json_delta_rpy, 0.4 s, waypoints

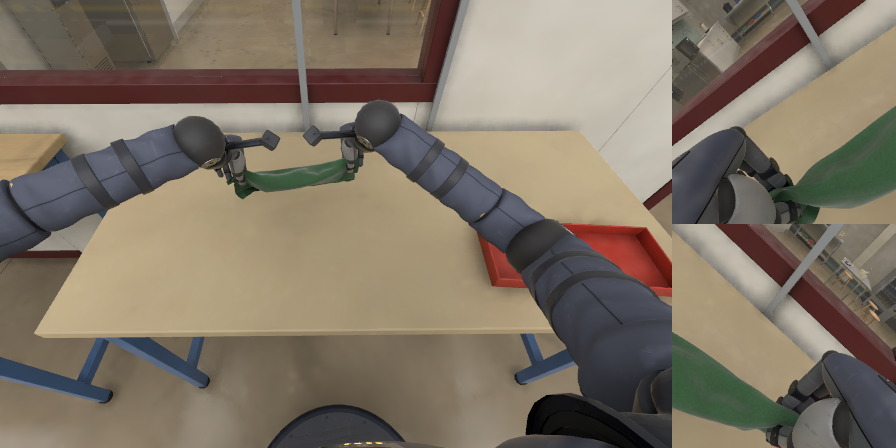R 645 -125 132, 11 0 -99, 99 1 11, 0, tips 15 34 126, 20 50 125, 4 49 126, -12 47 122, -28 90 109. L 644 115 131, 10 0 -99, -99 0 -10, 1, tips 14 -34 125, 19 -50 125, 4 -50 126, -13 -47 122, -28 -49 109. Base. Camera 125 -12 588, 61 -10 -79, -16 -99 0

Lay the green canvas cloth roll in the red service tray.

{"right": {"position": {"x": -0.2, "y": -0.1, "z": 0.5}, "grip": 0.01, "thumb": {"thumb_x": 3.0, "thumb_y": 26.6, "thumb_z": -10.2}, "index": {"index_x": -0.6, "index_y": -13.7, "index_z": -6.0}, "middle": {"middle_x": 0.8, "middle_y": -7.1, "middle_z": -3.5}, "ring": {"ring_x": 0.0, "ring_y": 0.2, "ring_z": 0.0}, "little": {"little_x": 0.4, "little_y": 0.2, "little_z": 0.0}}, "left": {"position": {"x": 0.0, "y": 0.2, "z": 0.5}, "grip": 0.00, "thumb": {"thumb_x": 3.0, "thumb_y": -25.7, "thumb_z": -9.9}, "index": {"index_x": 0.3, "index_y": 13.7, "index_z": -5.5}, "middle": {"middle_x": 0.4, "middle_y": 6.7, "middle_z": -3.4}, "ring": {"ring_x": 0.0, "ring_y": -0.7, "ring_z": 0.0}, "little": {"little_x": 0.3, "little_y": -0.7, "little_z": 0.0}}, "base": {"forward": 0.0, "left": 0.0, "turn_left": -2.1}}
